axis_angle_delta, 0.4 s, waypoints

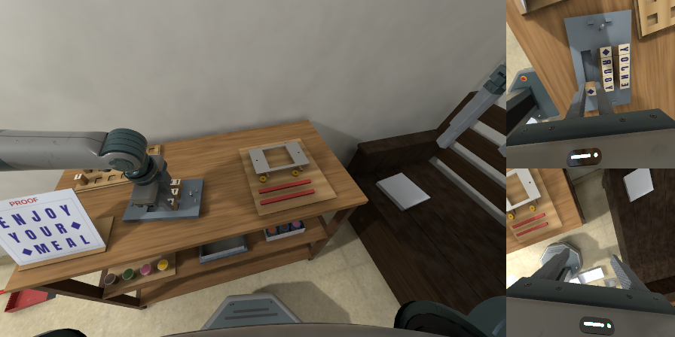R 388 -473 326, 0 0 -100, -30 -96 0, 102. L 455 237 58, 11 0 -99, 99 0 11, 23. Base. Camera 131 -6 586, 65 -4 -76, -6 -100 0

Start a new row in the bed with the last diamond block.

right position: 0.0 0.0 0.0
left position: 0.4 -0.1 -0.4; rotation: -0.01 1.00 0.00 5.9; gripper: 1.5
base: 0.0 0.0 0.0
